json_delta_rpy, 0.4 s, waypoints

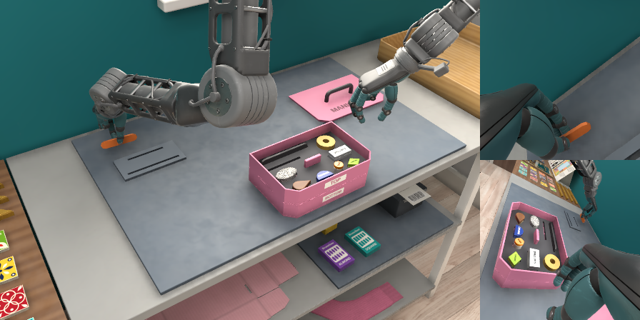R -19 -83 887, 0 0 -100, 50 87 0, 32, tips 15 24 125, 23 70 125, 7 70 126, -10 40 66. L 316 429 808, 0 0 -100, -100 4 0, 1, tips 15 -37 124, 24 -53 125, 7 -53 125, -10 -43 56. Base. Camera -688 683 1560, 66 -40 -64, -52 -86 0

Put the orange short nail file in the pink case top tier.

{"right": {"position": {"x": 72.2, "y": -33.3, "z": 5.5}, "rotation": {"roll": 0.0, "pitch": 0.0, "yaw": -17.8}, "grip": 0.28, "thumb": {"thumb_x": -0.1, "thumb_y": 2.4, "thumb_z": 0.0}, "index": {"index_x": 0.0, "index_y": -1.8, "index_z": 0.7}, "middle": {"middle_x": 0.0, "middle_y": -2.4, "middle_z": 0.0}, "ring": {"ring_x": 0.0, "ring_y": 0.0, "ring_z": 0.3}}, "left": {"position": {"x": -36.1, "y": -32.5, "z": 21.2}, "rotation": {"roll": -0.1, "pitch": -0.5, "yaw": -17.0}, "thumb": {"thumb_x": 1.7, "thumb_y": -10.9, "thumb_z": -4.4}, "index": {"index_x": -1.1, "index_y": 6.6, "index_z": -2.9}, "middle": {"middle_x": -0.7, "middle_y": 5.9, "middle_z": -3.0}, "ring": {"ring_x": 0.0, "ring_y": -0.4, "ring_z": -0.1}}, "base": {"forward": 0.1, "left": 0.2, "turn_left": 0.0}}
